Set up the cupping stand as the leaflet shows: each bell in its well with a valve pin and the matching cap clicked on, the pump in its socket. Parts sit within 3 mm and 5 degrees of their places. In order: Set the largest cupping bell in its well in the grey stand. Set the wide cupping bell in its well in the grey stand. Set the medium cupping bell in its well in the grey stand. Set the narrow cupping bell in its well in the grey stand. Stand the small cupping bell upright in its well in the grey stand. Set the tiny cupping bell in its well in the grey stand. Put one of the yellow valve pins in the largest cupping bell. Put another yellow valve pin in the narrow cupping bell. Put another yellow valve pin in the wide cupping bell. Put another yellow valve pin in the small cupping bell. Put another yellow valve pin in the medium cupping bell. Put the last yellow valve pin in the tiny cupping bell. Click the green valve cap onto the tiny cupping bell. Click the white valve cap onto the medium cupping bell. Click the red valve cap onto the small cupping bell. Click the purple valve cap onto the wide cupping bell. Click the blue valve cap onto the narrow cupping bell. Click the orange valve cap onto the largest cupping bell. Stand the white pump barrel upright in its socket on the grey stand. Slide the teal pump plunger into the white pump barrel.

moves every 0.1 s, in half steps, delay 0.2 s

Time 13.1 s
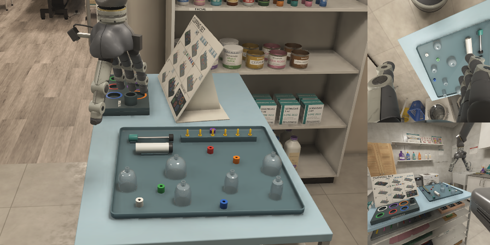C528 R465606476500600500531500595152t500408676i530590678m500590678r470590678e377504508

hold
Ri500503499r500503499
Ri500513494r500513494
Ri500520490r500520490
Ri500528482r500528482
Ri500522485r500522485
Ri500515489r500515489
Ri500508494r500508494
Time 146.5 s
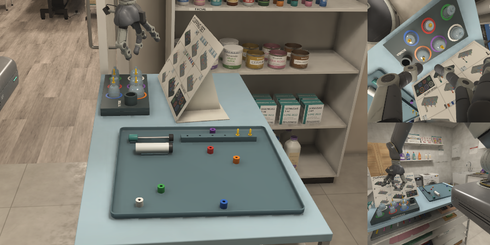C528 R460628625505599509549489586025t500474676i530621660m500523678r470621660e389510566

R576464437497502499500e523502488
R579464442496502498500
R586462445498502497500i500503497
R587462447499504498500
R586462449499504498500r500501500
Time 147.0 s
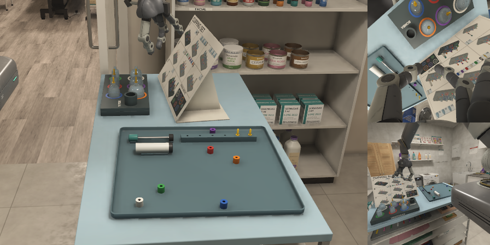C528 R481617608506600508550490586025t500474676i530622660m500523678r470624657e396509560

R586464452498502497500
R588464453498502497500
R589468450498502497500
R590476447498502497500
R589484446
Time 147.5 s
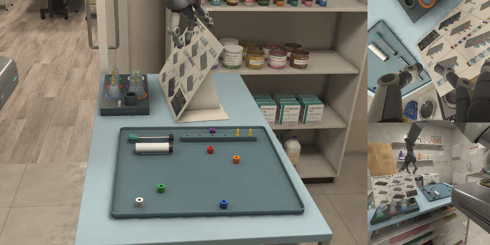C528 R503607596508599506552490585025t500474676i530622659m500523678r470625657e408514557

R585496440498502497500
R582512435
R573530432498502497500
R564548430
R553564438500502496500e538540485
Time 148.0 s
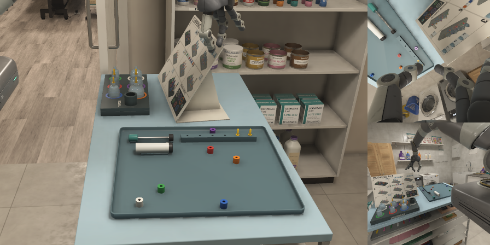C528 R530605578510599504553491584025t500474676i530622659m500523678r470625657e425527553

R544578443500504496500
R534588452
R529594460500502496500
R524598468
R519600474
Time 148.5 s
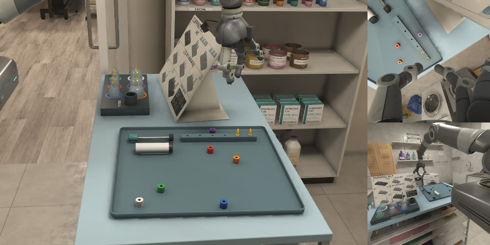C528 R543626562512599503555491583025t500474676i530622659m500523678r470625657e437540548

R514602481499500498500
R510598486
R506576491
R504552495
R501526497
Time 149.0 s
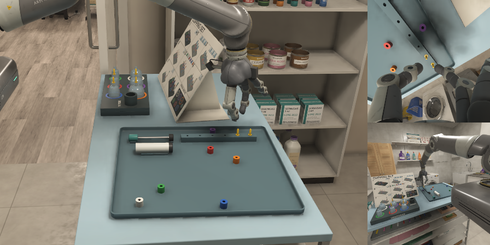C528 R547653556512599502555492583025t500474676i530622659m500523678r470625657e445553545

hold
R500500500
hold
R500502500t500503500i500502498m500495500
R500512500t500504500
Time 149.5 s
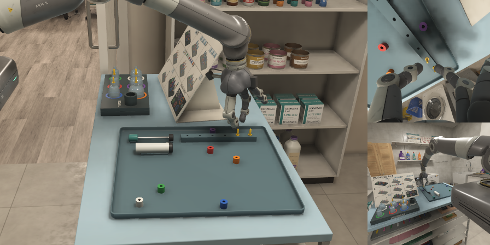C528 R548658555513599502555491583025t500474676i530622659m500523678r470625657e446556545

R500524500m500495500
R500528500t500504501m500494500
R500524500t500504501m500495500
R500518500t500504500m500494500
R500514500t500506500m500494500
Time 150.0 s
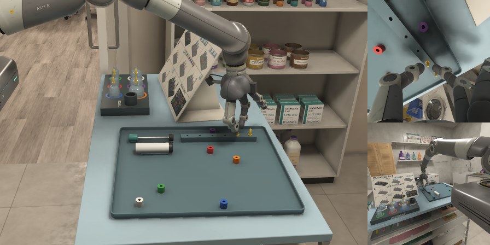C528 R548663555513599502555491583015t500479676i530621660m500517678r470625657e447559545

Rt500506500m500494500
Rt500505500m500494500
Rm500499500
Rt500503498m500495497r500499501
Rt500505497i500499500m500490495r500495505
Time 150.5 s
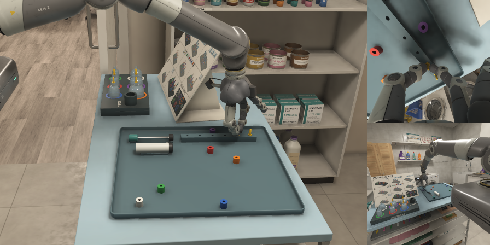C528 R548665555513599502555491583003t500484676i530621660m500511679r470625657e447560545

Rt500507497i500495504m500487494r500493506
Rt500507497i500492506r500492506
Ri500494505r500490508
Ri500496503r500493505
R500494500i500498501
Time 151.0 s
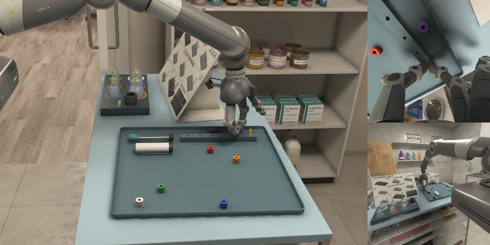C528 R548665555513599502555491583001t500485676i530612668m500509678r470614666e447560545

R500488500
R499480498t500507497r500497502
R496474498i500496502r500496503
R485462491i500495503
R469450484i500494503r500499501e473436506
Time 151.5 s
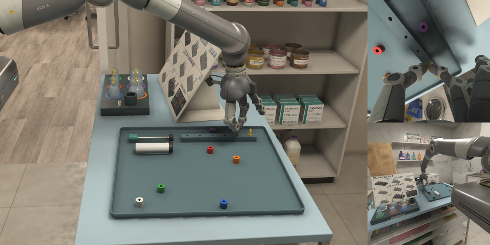C528 R548663555513599502555491583001t500485676i530608670m500509678r470609670e447559545

R448436479i500495503r500501499
R434428478
R423424483500502500500i500496502
R420424490
R418426502499502503500
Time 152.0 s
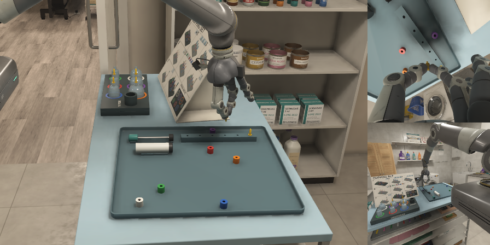C528 R535646550514599502555490583001t500485675i530601674m500509678r470604673e438539545

R417430515
R417436530i500498501
R421442544
R430450561498502504500e436462522
R438458578e442472528
